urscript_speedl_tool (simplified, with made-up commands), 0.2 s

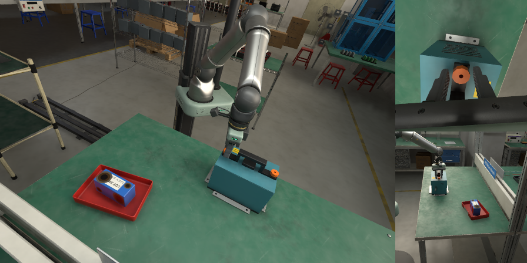R 200 489 512, 0 100 0, 22 0 98, 38. Base. Camera 662, 11 63 77, 98 -17 0

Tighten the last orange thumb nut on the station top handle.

speedl(in_tool([-0.001, 0.000, -0.010, 0.00, 0.00, 0.00]), a=5)
rq_move(167)
set_base([0.000, 0.000, 0.00])
